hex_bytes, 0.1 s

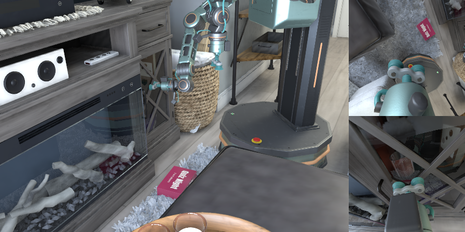R -141 639 1669, -91 13 40, 40 1 91, 40. L 143 407 1234, 0 100 0, -22 0 97, 40. Camera 1095, -2 44 90, 100 4 0

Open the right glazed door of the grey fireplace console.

8147DD80D7CC8327F6000800800800800800800000
